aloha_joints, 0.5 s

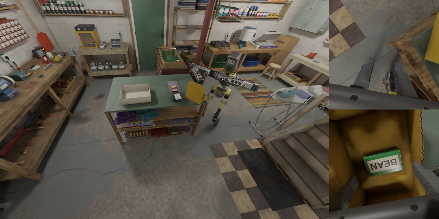R joints 119 44 -115 94 -70 85 -45, 472 -228 947, 1 1 -100, -100 1 -1, 102. L joints 117 24 -91 112 -79 89 -92, 383 39 1003, 26 0 -97, -1 -100 0, 36. Torso joints 318. Base. Camera 1769 155 1925, -57 -40 -72, -60 80 3
[2.034, 0.421, -1.591, 1.961, -1.378, 1.560, -1.610, 0.33, 2.072, 0.776, -2.001, 1.642, -1.226, 1.476, -0.788, 0.93, 0.318, 0.000, 0.000, 0.000]

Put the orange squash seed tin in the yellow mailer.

[2.034, 0.420, -1.591, 1.960, -1.378, 1.560, -1.611, 0.33, 2.233, 1.074, -1.973, 1.909, -1.251, 1.615, -0.718, 0.93, 0.318, 0.000, 0.000, 0.000]
